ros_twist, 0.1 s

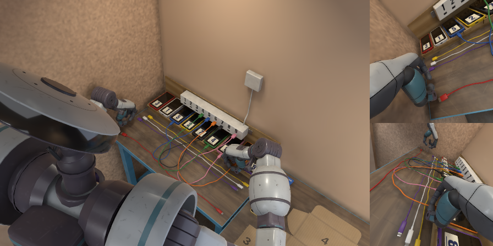R 618 -205 34, -4 8 -100, 42 91 5, 0, tips 27 46 134, 28 66 136, 9 54 88. L 655 363 55, -10 6 -99, -98 14 10, 4, tips 24 -41 133, 27 -76 135, 9 -54 93. Base. Camera -199 -361 1177, 62 29 -72, 41 -91 -1

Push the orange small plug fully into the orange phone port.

right_twist: {linear: {x: 0.000, y: 0.000, z: 0.000}, angular: {x: 0.00, y: 0.00, z: 0.00}}
right_gripper: {position: 0.000}
right_thumb: {thumb_x: 0.000, thumb_y: -0.031, thumb_z: 0.000}
right_index: {index_x: -0.005, index_y: 0.031, index_z: -0.002}
right_middle: {middle_x: 0.000, middle_y: 0.000, middle_z: 0.000}
left_twist: {linear: {x: 0.000, y: 0.000, z: 0.000}, angular: {x: 0.00, y: 0.00, z: 0.00}}
left_gripper: {position: 0.004}
left_thumb: {thumb_x: 0.000, thumb_y: 0.000, thumb_z: 0.000}
left_index: {index_x: 0.000, index_y: 0.000, index_z: 0.000}
left_middle: {middle_x: 0.000, middle_y: 0.000, middle_z: 0.000}
cmd_vel: {linear: {x: 0.000, y: 0.000}, angular: {z: 0.00}}
